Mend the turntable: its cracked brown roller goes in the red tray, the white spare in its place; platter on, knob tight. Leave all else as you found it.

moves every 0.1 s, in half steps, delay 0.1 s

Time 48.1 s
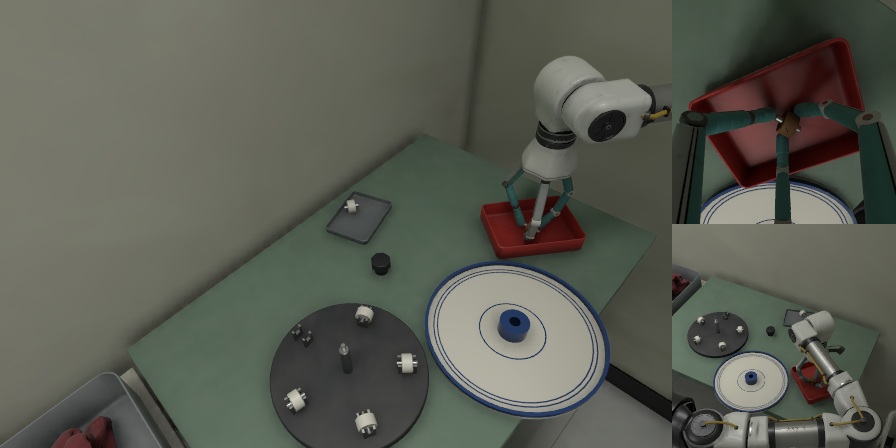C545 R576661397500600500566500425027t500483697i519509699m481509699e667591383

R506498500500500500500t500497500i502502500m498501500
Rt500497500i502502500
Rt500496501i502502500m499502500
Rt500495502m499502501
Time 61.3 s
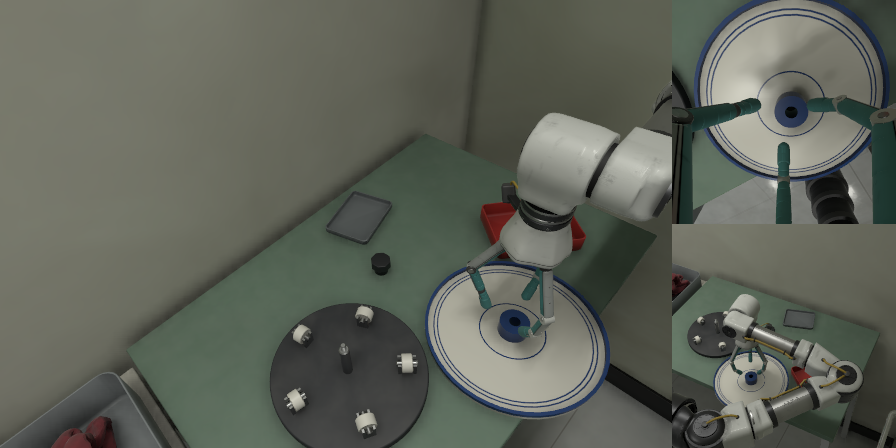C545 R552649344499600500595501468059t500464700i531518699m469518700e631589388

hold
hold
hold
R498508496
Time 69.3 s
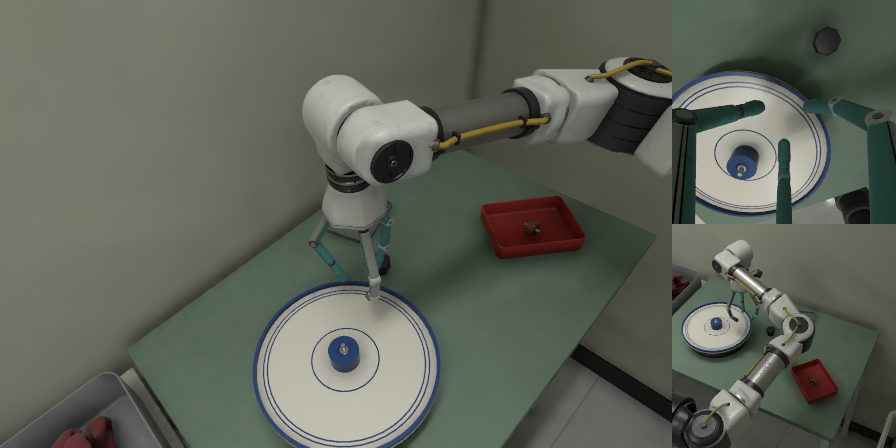C545 R495639357500600499598499479050t500469700i527515700m473516700e584582373

R540544615502492502500e551530532
R534554599502492500500
R523556567
R513550536
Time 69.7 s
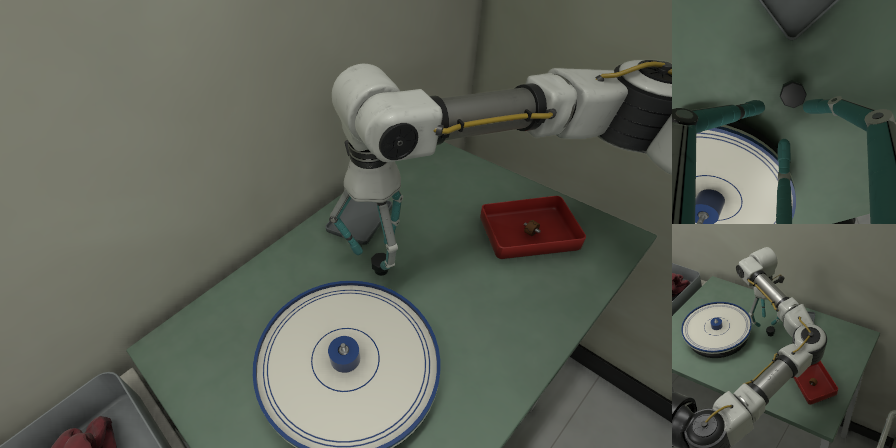C545 R502646377500600499599500483050t500469700i527515700m473516700e593586378

R506532512
R502514502
hold
hold
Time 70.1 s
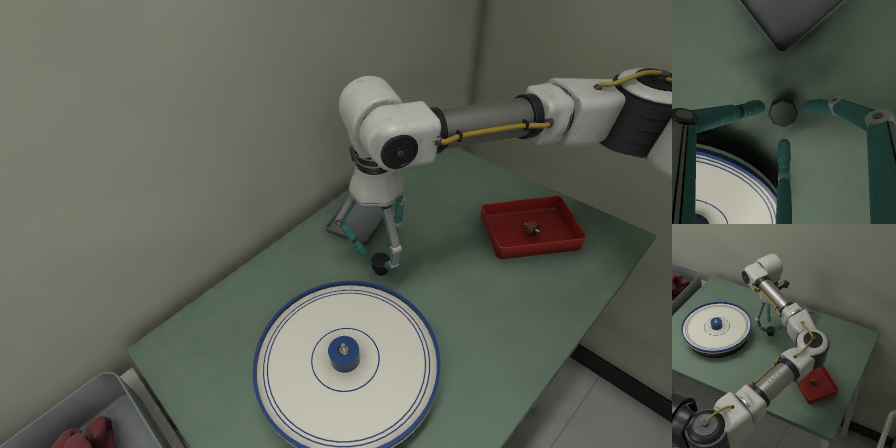C545 R503652380500600500599500484050t500469700i527515700m473516700e595590380

R500502496t500501500i499500500m501499500
R500514498500500502500
R500528498
R500536498
R500538496t500504500i497498500m503499500
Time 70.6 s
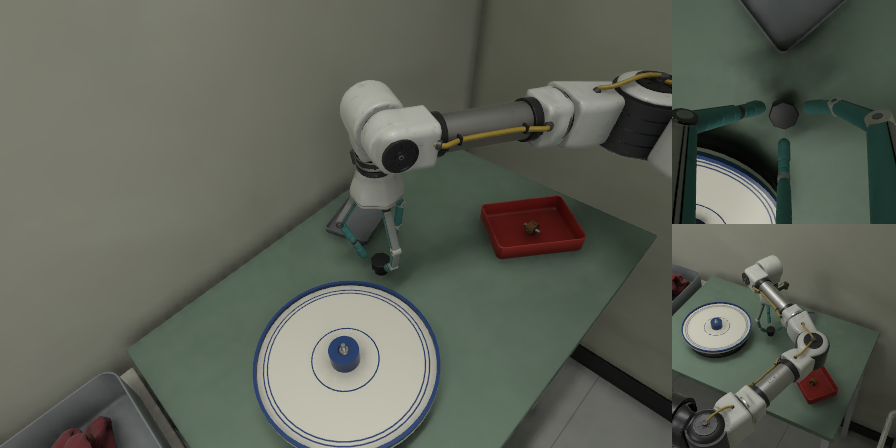C545 R503654380500600500599500484048t500470700i527515700m474515700e595591380

R500528496t500506500i495497500m504497500
R500516496t500506500m504497500
Rt500506500i495497500m504497500
Rt500506500i495497500m505498500
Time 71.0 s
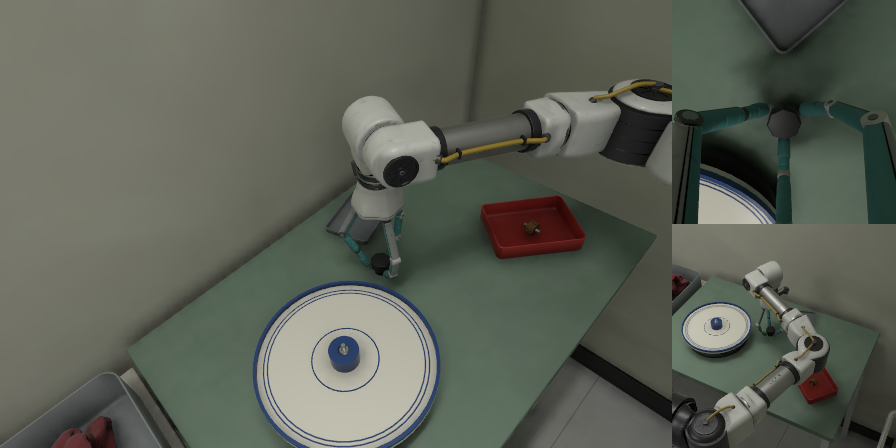C545 R503660380499600500599500484038t500475700i522513700m477513700e595594380

Rt500501500i499500500m501500500
Rt500505498i494496498m506496498
Rt500509497i488492496m512492496
Rt500513496i483490494m517490494
R500490498
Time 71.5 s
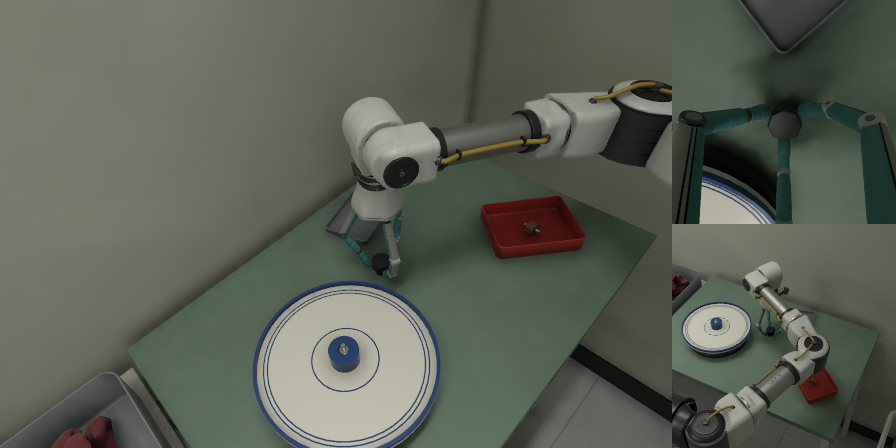C545 R503660380499600500599501484033t500478699i520512700m479512699e595594380

R500476498
R498450492500498500500
R495422482500496500500e492458494
R489404462500490500500
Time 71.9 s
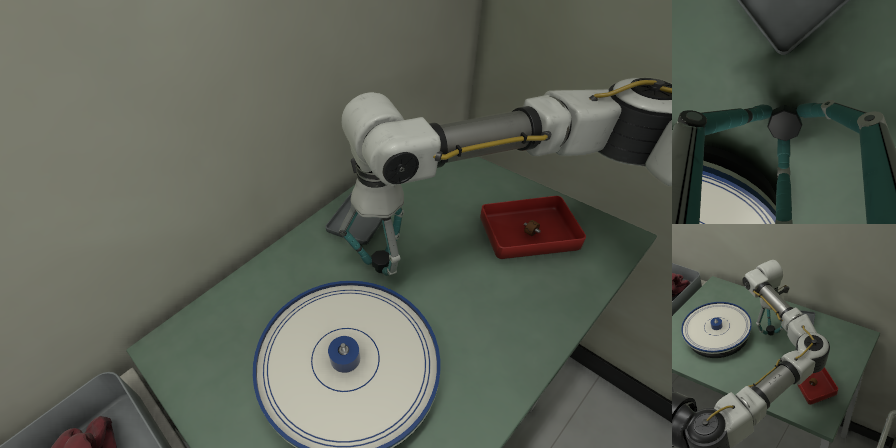C545 R503657380500600500599500484032t500479699i520512699m480512699e595593380

R482398437500484500500
R472410409500478500500
R466430389500472498500
R459448375500468498500e444472462
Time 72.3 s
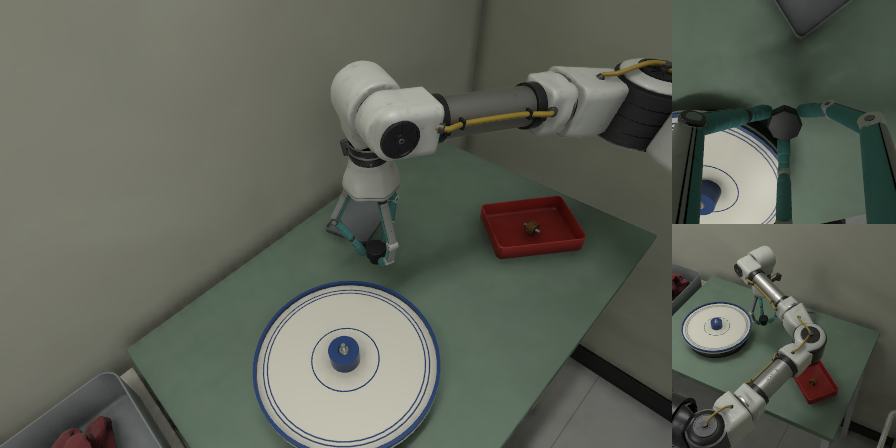C545 R500642371499600500600501492032t500479699i520512699m480512699e591585378

R457460370500466500500e438476458
R457464366500466500500e438478454
R459468366500466500500e436482450
R461476373500466500500e438486450
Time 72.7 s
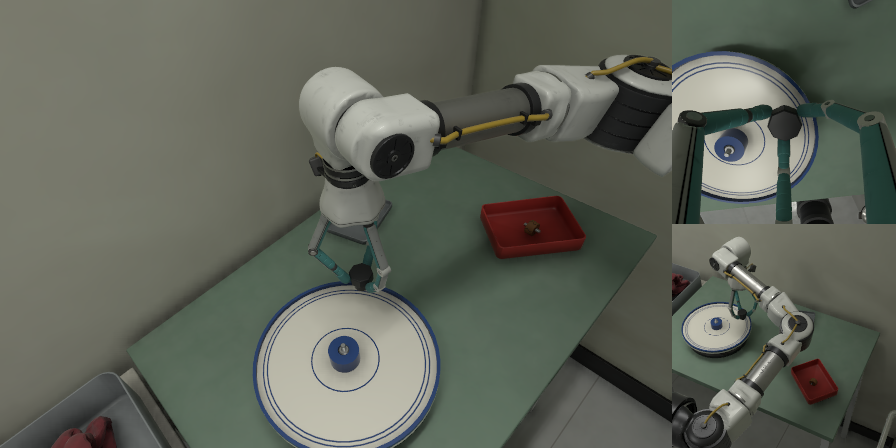C545 R493634351500600500599500511032t500479699i520512699m480512699e581580371

R464484387500470500500
R473498413500478500500
R484514443498486500500
R493522470
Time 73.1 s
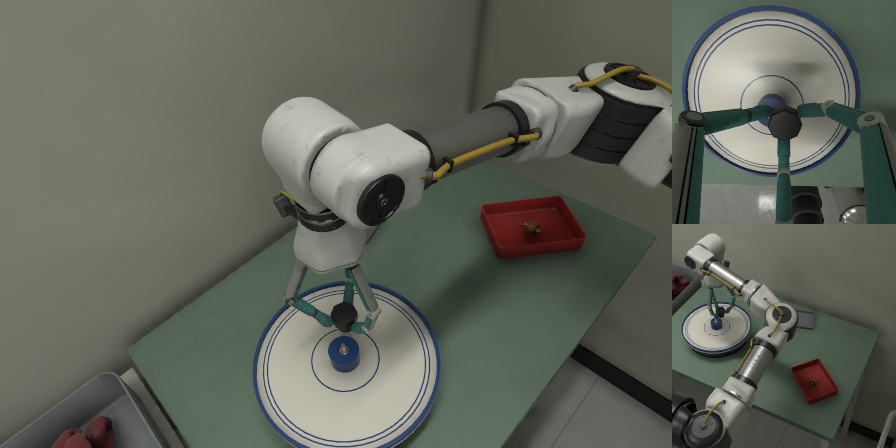C545 R487631332500600500596500528032t500479699i520512699m480512699e572578363

R497516486
hold
hold
hold
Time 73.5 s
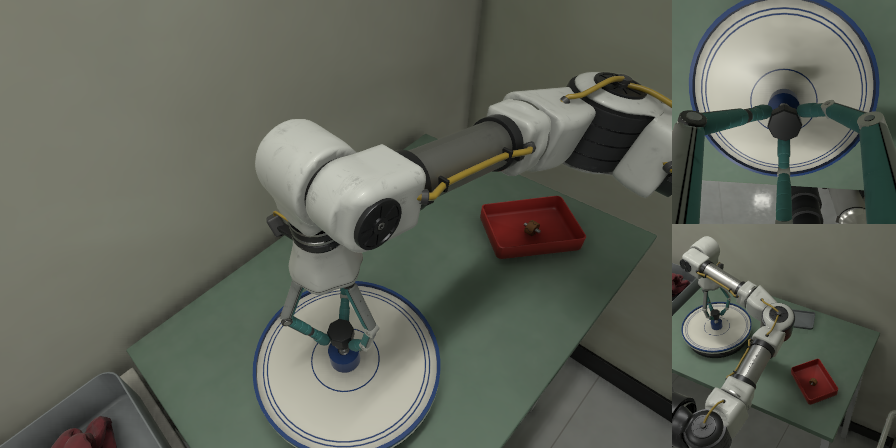C545 R486634328500600499595500531032t500479699i520512699m480512699e570580362

hold
R500506498
R500510496
R500514496502500500500
R500514496
R500514496
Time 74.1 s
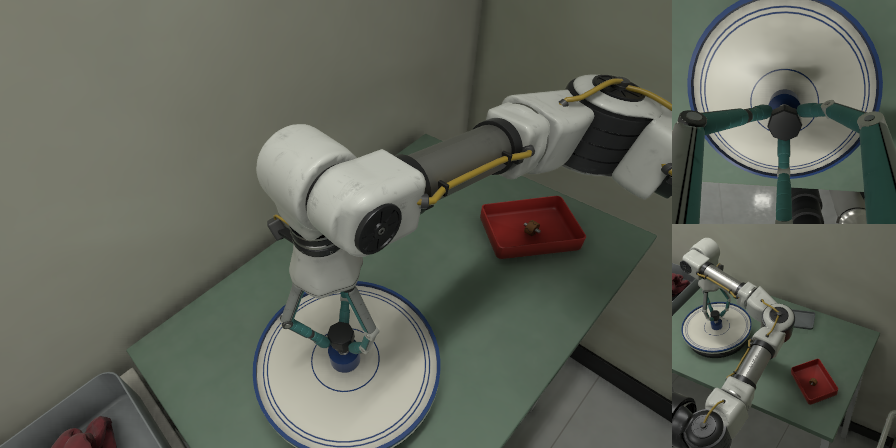C545 R486636328500600499595500531032t500479699i520512699m480512699e570581362

R500512498500502500500
R502508498500514500500i484492494
R502502498500530500500
R502500498502542500500e502494500
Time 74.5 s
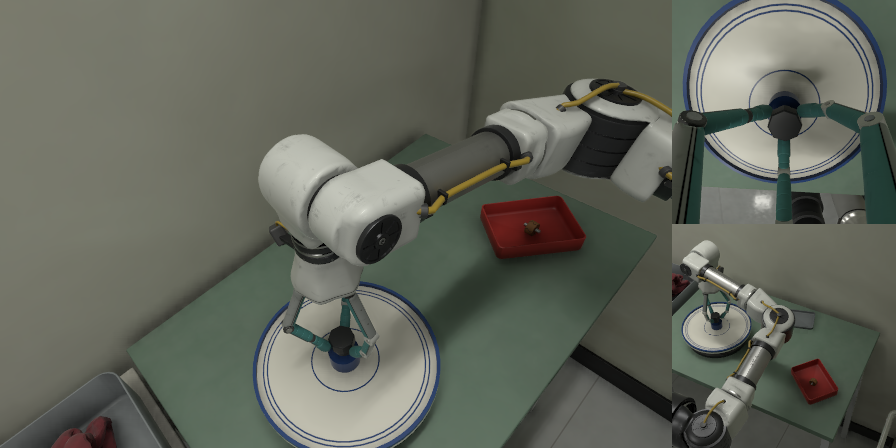C545 R486638328500600500596500529032t500479699i520512699m480512699e570582362

R502500498502552500500
R502500498502576500500
R502500498500604500500e502492500
R502500498500626500500
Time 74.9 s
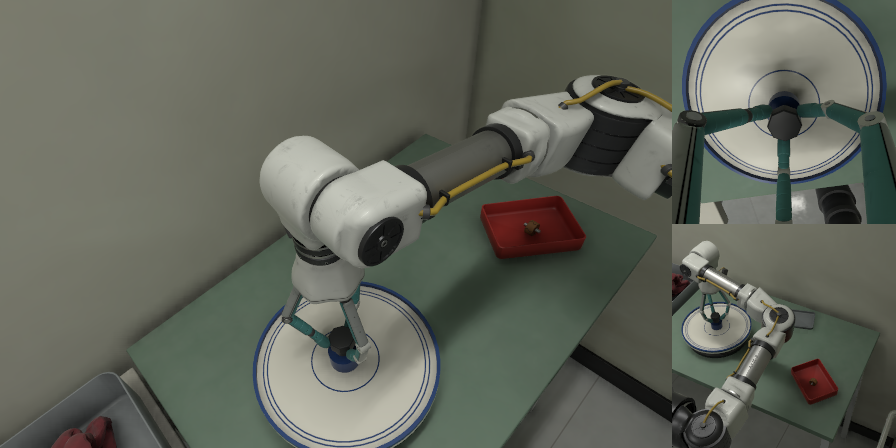C545 R486638328500600500600500500032t500479699i520512699m480512699e570581362

R502500498500638500500
R502500498500642500500e500484498
R500500498500644500500
R500500498500644498500
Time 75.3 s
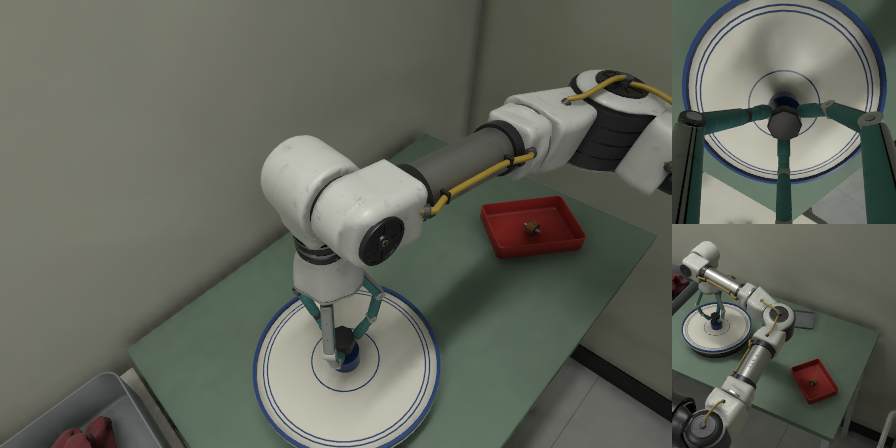C545 R486639329500600500574500432032t500479699i520512699m480512699e571579363

R500500496500644498500e498484494
R500500496500644498500
R500498496500644500500
R500498496500646500500e504482498
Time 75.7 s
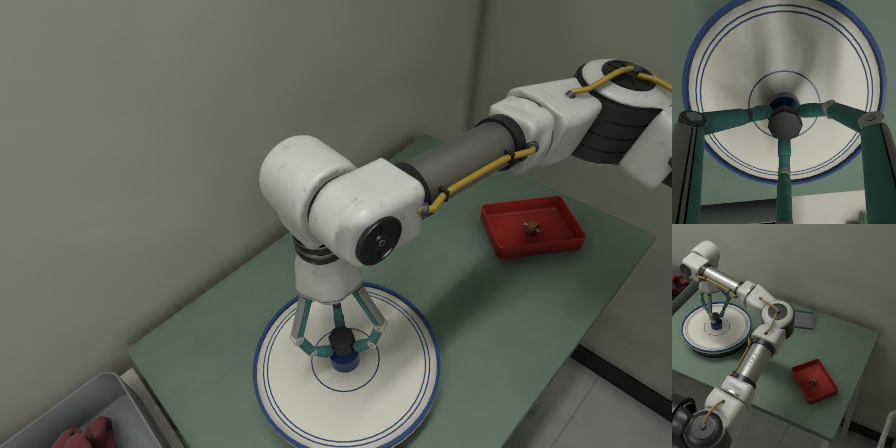C545 R486639329501600500501500400032t500479699i520512699m480512699e571576362

R500500496500646500500
R500500496500646500500e502474494
R498498496500644500500t500511497i483493495m515489495
R498498498500644500500
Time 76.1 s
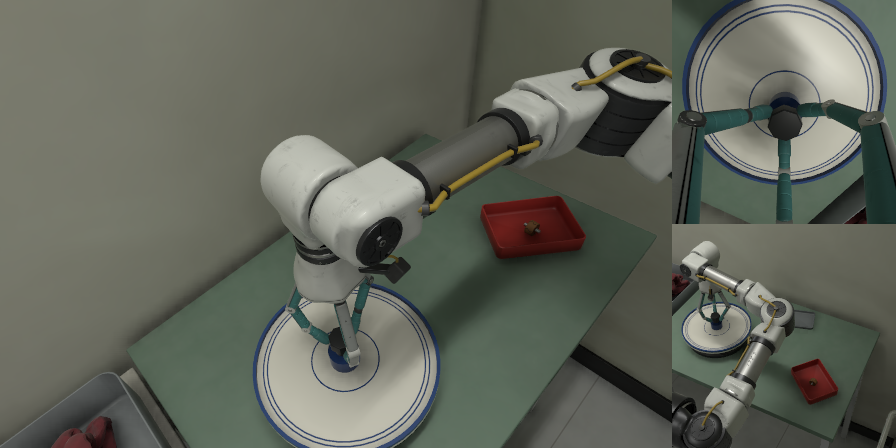C545 R486639328500600500427500432032t500479699i520511699m480512699e572572362

R498498498500644500500e500482494
R498498498500644500500
R498498498500646500500e504476494
R500500500500646500500
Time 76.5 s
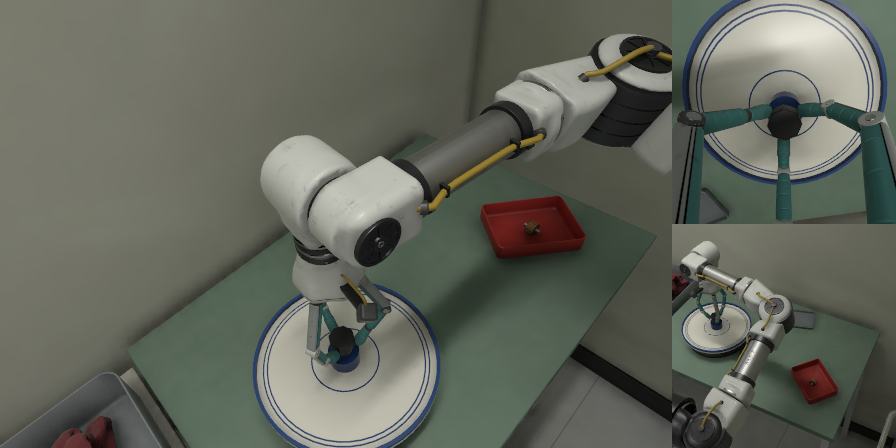C545 R486639328500600500400500507032t500478699i520511699m480511699e572568361

R500498500500646500500
R500498500500644500500e504466490
R500498500500644500500
R500498500500644500500
